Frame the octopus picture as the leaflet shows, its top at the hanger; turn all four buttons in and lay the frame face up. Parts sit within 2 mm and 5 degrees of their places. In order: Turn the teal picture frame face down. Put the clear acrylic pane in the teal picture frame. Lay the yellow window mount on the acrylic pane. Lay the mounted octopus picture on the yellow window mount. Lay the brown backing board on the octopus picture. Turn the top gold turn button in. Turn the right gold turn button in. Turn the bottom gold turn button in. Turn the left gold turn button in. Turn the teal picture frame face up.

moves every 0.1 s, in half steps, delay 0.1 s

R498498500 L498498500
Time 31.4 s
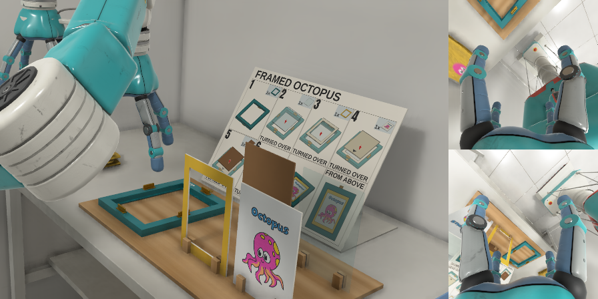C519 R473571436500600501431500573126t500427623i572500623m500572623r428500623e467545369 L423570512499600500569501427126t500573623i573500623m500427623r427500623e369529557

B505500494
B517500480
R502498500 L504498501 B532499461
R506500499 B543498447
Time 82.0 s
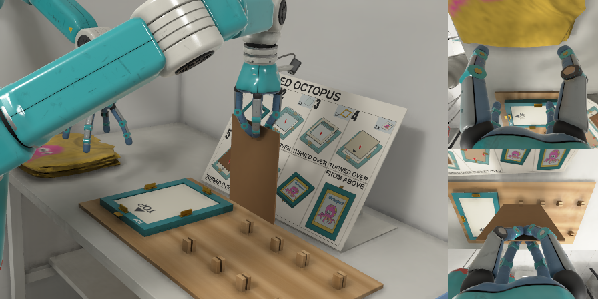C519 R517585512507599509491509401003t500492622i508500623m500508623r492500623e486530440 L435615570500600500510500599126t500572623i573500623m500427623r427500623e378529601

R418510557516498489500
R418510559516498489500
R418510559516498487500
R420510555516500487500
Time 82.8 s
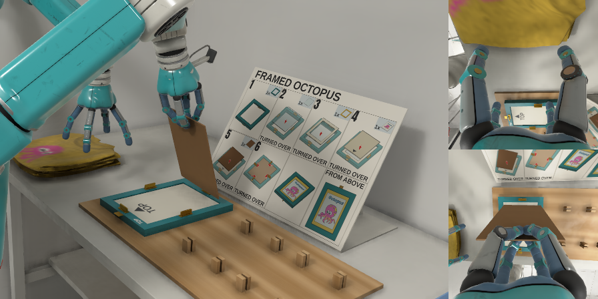C519 R486590536522593529497530405003t500492622i508500623m500508623r492500623e477523450 L435615570500600500510500599126t500572623i573500623m500427623r427500623e378529601

hold
hold
R504504502
R508512504500498500500
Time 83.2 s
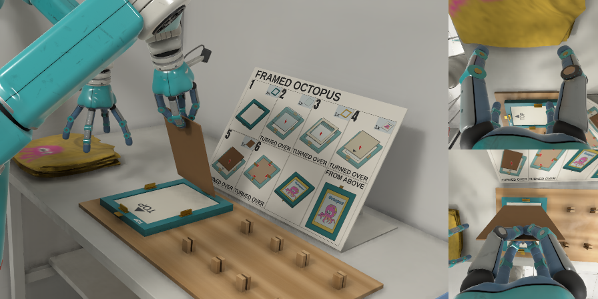C519 R486590537522593529497530405003t500492622i508500623m500508623r492500623e477523450 L435615570500600500510500599126t500572623i573500623m500427623r427500623e378529601

R506516504
R502512502
R502504498
R502498496
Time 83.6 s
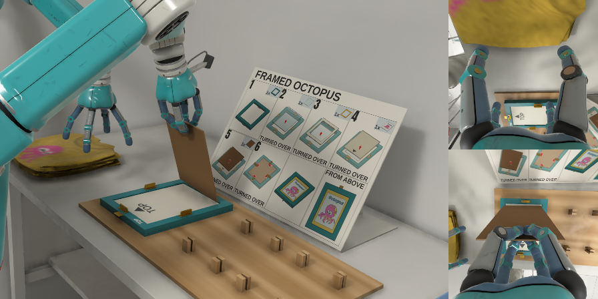C519 R487593537522593529497530405003t500492622i508500623m500508623r492500623e478525451 L435615570500600500510500599126t500572623i573500623m500427623r427500623e378529601

R504496496
R502498498498500498500
R496500504496502496500
R492500510496504494500
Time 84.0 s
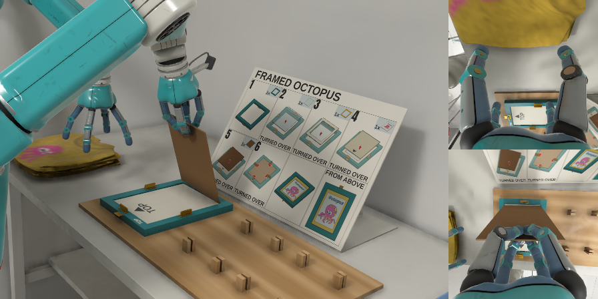C519 R488594537522593528498529404003t500492622i508500623m500508623r492500623e477525452 L435615570500600500510500599126t500572623i573500623m500427623r427500623e378529601

R492500510494504494500
R492500508494502494500
R494498504
hold
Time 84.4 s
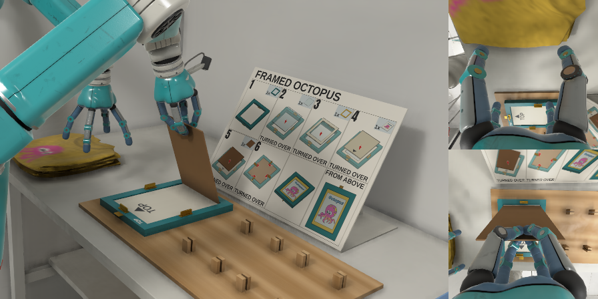C519 R487595539526594523497525403003t500492622i508500623m500508623r492500623e475525456 L435615570500600500510500599126t500572623i573500623m500427623r427500623e378529601

Rt500509495i482501489r518501489
Ri482501489r518501489
R498498500t500507496i486501492m500487492r514501492
R492498494500498500500t500502499i495500498m500496498r505500498
R484502489500496500500t500499500i501500500m500501500r499500500
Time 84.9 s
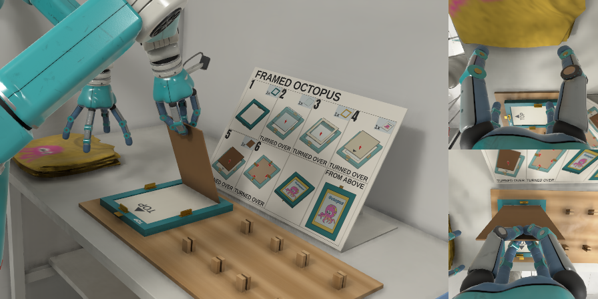C519 R486595539526594524497525403003t500491623i508500624m500508623r492500623e475525456 L435615570500600500510500599126t500572623i573500623m500427623r427500623e378529601

R473512479500496500500t500498500i502500500m500502500r498500500
R463524469500496502500t500497499i503500499m500503499r497500499
R459536464500496502500t500496499i504500499m500504499r496500499
R459546464500496500500t500487500i514500499m500513500r486500499
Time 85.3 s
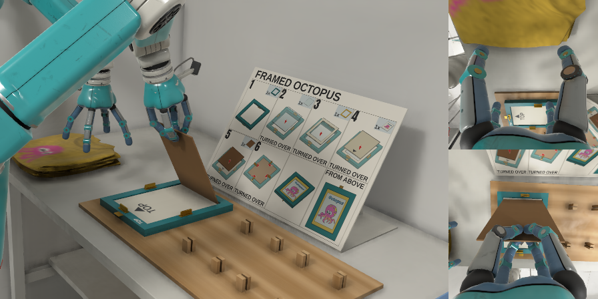C519 R480599534525594525500525403009t500489623i511500624m500511623r489500623e475523453 L435615570500600500510500599126t500572623i573500623m500427623r427500623e378529601

R461552466t500480500i524500498m500523499r477500499e492492502
R465556469t500477501i525500500m500524500r476500500e490496510
R471558475t500485500i517500500m500517500e493504516
R477558479
